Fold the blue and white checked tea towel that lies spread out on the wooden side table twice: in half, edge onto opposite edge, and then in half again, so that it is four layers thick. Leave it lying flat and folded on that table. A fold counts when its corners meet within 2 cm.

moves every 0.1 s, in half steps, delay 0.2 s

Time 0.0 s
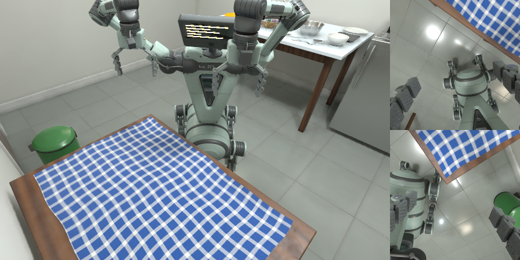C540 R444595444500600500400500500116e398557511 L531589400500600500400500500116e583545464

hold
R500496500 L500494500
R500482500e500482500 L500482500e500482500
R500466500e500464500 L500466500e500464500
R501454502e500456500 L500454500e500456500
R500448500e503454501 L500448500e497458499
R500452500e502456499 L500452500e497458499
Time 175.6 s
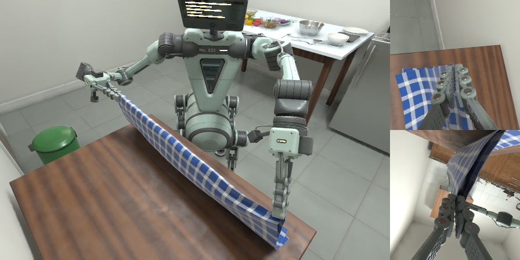C540 R428608425574507433566515574001e398645539 L543603311489574434442441444002e569571434

R501500502 L503498501498500501500
hold
hold
hold
hold
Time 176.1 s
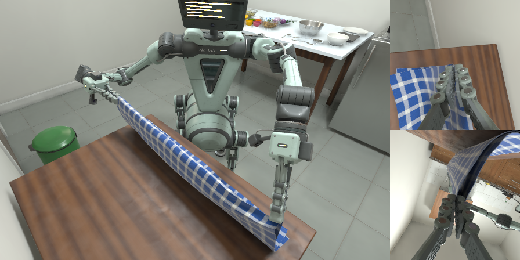C540 R426610424574507433565517574001e398645538 L542605310485572432444437446002e572572434

L499500498
hold
hold
hold
hold
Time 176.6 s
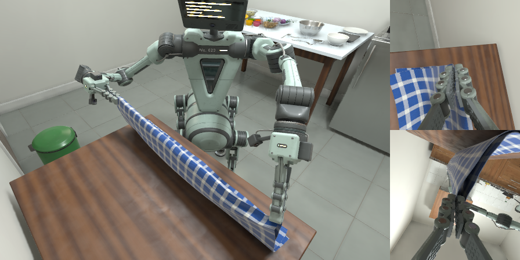C540 R426610424574507433565517574001e398645538 L542605310485572432444437446002e571573434

hold
hold
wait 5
R513474514502500499500 L515476513506504504500
R528450527503500497500 L530452528513510505500
R535436534503502497500 L540436539514512507500
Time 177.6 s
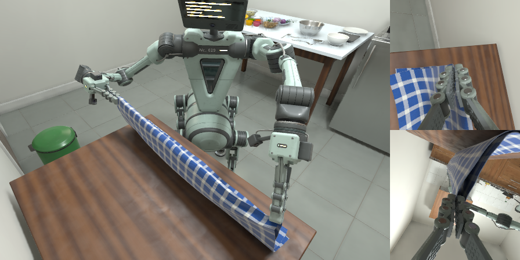C540 R427609424574507433565517574001e398645538 L542605310484573433444438445002e571573434

R534436535505500496500 L537438538512510508500
R535438534505498496500 L539440537508508507500
R535444534503500497500 L540442539508508507500
R536456536501500497500 L542452540509508505500
R535470534e502496514 L541466541509506500500
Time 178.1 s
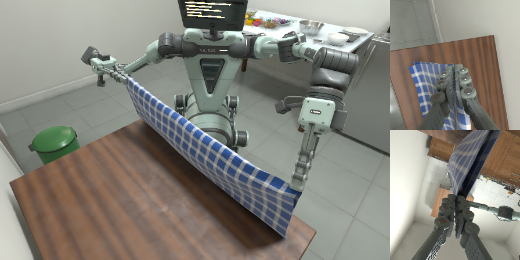C540 R436592433573508433566512574001e396641541 L553589320474578442443440444002e579565436

R532480532 L537478538510504498500
R528488527 L535484533512504497500
R523494521 L528492527511502495500
R519498518 L522496523508502494500
R512498512 L513496514
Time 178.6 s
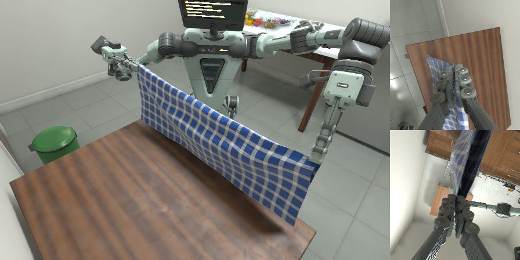C540 R445586442573507432567511574001e396640544 L563581330472583451440445442002e588559440

L503498503504500498500
hold
L498502501500500500500
hold
hold
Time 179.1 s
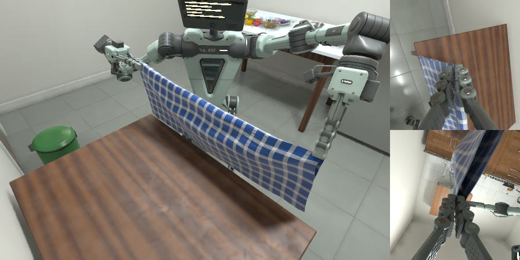C540 R447586444574507433567511574001e397641545 L565581332474585455438449440002e587558440

L499500498
hold
hold
hold
hold
